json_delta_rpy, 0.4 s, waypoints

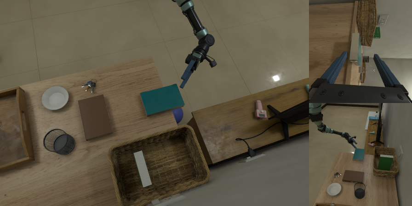R 381 119 39, 67 -74 -8, -2 -13 99, 77. Camera 716 -189 817, -32 18 -93, 31 95 8

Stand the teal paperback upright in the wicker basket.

{"arm": {"position": {"x": -8.6, "y": -0.5, "z": -25.3}, "rotation": {"roll": -6.9, "pitch": 1.6, "yaw": 4.7}}}
